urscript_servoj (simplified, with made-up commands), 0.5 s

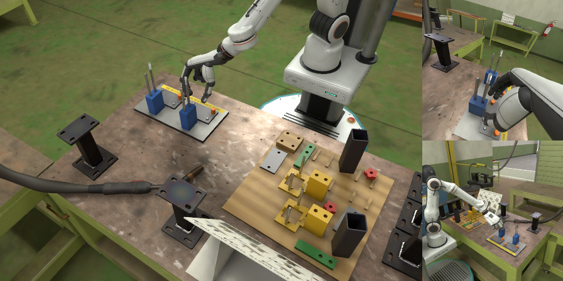R joints 24 7 126 -73 34 117, 544 -297 147, 35 0 -94, 0 -100 0, 50, tips 21 31 177, 34 102 178, 9 102 178, -14 57 93, -30 55 85. Torso joints 341. Base. Camera 1274 324 981, -52 -40 -76, -57 82 -5
servoj([0.4112, 0.1152, 2.1982, -1.2662, 0.5956, 2.0478])
rq_move(161)
set_thumb([0.021, 0.031, 0.177])
set_index([0.034, 0.102, 0.178])
set_middle([0.009, 0.102, 0.178])
set_ring([-0.014, 0.057, 0.093])
set_little([-0.030, 0.055, 0.085])
set_torso([0.341])
set_base([0.000, 0.000, 0.0000])

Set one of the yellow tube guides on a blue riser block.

servoj([0.2524, -0.0382, 2.2646, -1.0628, 0.6675, 1.7145])
set_thumb([0.022, 0.031, 0.177])
set_ring([-0.014, 0.058, 0.093])
